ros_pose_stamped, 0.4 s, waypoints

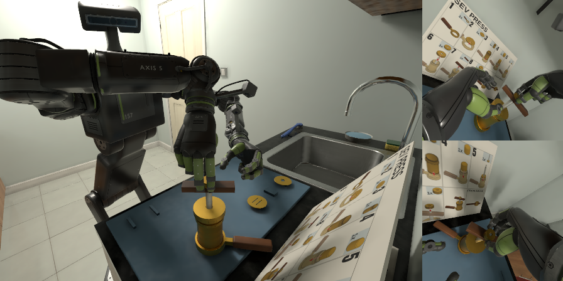R 552 -206 195, -2 3 -100, 46 -89 -4, 23, tips 14 28 124, 25 67 125, 6 63 124, -10 43 56, -22 42 51. L 567 -103 175, -8 -99 -14, -100 8 0, 44, tips 15 -18 125, 24 -76 125, 6 -76 125, -10 -40 66, -21 -39 59. Base. Camera 743 -488 420, -49 79 -37, 85 52 -3
right_pose: {position: {x: 0.5518, y: -0.2056, z: 0.1953}, orientation: {x: -0.972, y: -0.235, z: 0.008, w: 0.017}}
right_gripper: {position: 0.0225}
right_thumb: {thumb_x: 0.0144, thumb_y: 0.0276, thumb_z: 0.1240}
right_index: {index_x: 0.0247, index_y: 0.0671, index_z: 0.1254}
right_middle: {middle_x: 0.0060, middle_y: 0.0631, middle_z: 0.1241}
right_ring: {ring_x: -0.0102, ring_y: 0.0432, ring_z: 0.0560}
right_little: {little_x: -0.0221, little_y: 0.0422, little_z: 0.0506}
left_pose: {position: {x: 0.5671, y: -0.1033, z: 0.1745}, orientation: {x: 0.511, y: -0.555, z: 0.446, w: 0.481}}
left_gripper: {position: 0.0437}
left_thumb: {thumb_x: 0.0150, thumb_y: -0.0175, thumb_z: 0.1246}
left_index: {index_x: 0.0237, index_y: -0.0762, index_z: 0.1253}
left_middle: {middle_x: 0.0059, middle_y: -0.0762, middle_z: 0.1250}
left_ring: {ring_x: -0.0100, ring_y: -0.0402, ring_z: 0.0658}
left_little: {little_x: -0.0210, little_y: -0.0387, little_z: 0.0593}
base: {forward: 0.0000, left: 0.0000, turn_left: 0.000}

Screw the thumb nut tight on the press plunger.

right_pose: {position: {x: 0.5519, y: -0.2061, z: 0.1954}, orientation: {x: -0.972, y: -0.235, z: 0.008, w: 0.019}}
right_gripper: {position: 0.0453}
right_thumb: {thumb_x: 0.0148, thumb_y: 0.0142, thumb_z: 0.1242}
right_index: {index_x: 0.0240, index_y: 0.0750, index_z: 0.1254}
right_middle: {middle_x: 0.0060, middle_y: 0.0752, middle_z: 0.1252}
right_ring: {ring_x: -0.0102, ring_y: 0.0408, ring_z: 0.0635}
right_little: {little_x: -0.0211, little_y: 0.0397, little_z: 0.0570}
left_pose: {position: {x: 0.5673, y: -0.1039, z: 0.1745}, orientation: {x: 0.512, y: -0.557, z: 0.445, w: 0.479}}
left_gripper: {position: 0.0430}
left_thumb: {thumb_x: 0.0151, thumb_y: -0.0173, thumb_z: 0.1248}
left_index: {index_x: 0.0238, index_y: -0.0770, index_z: 0.1251}
left_middle: {middle_x: 0.0059, middle_y: -0.0760, middle_z: 0.1247}
left_ring: {ring_x: -0.0101, ring_y: -0.0413, ring_z: 0.0644}
left_little: {little_x: -0.0210, little_y: -0.0391, little_z: 0.0595}
base: {forward: 0.0002, left: -0.0006, turn_left: 0.000}
